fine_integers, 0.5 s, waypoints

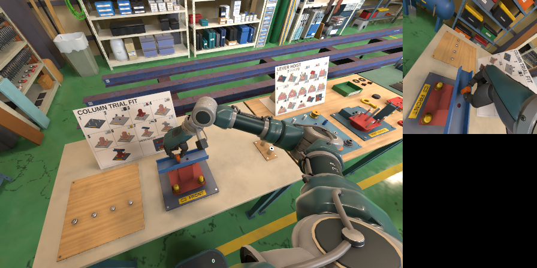R 457 -53 1062, -2 0 -100, 26 97 0, 3, tips 16 33 124, 17 57 126, 7 45 63, -11 43 56, -22 42 51. Base. Head -20 49. Camera 127 -31 1558, 61 -22 -76, -34 -94 0
45681,-5303,106176,-4034,-30995,-46,261,1559,3347,12399,1719,5717,12553,659,4499,6269,-1055,4290,5589,-2201,4191,5090,0,0,0,-3492,8587

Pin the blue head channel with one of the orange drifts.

45624,-5334,104632,-4026,-31006,-52,0,1802,4995,11821,1914,4076,11872,655,4498,6257,-1077,4316,5551,-2141,4124,5107,-2,1,0,-3487,8588
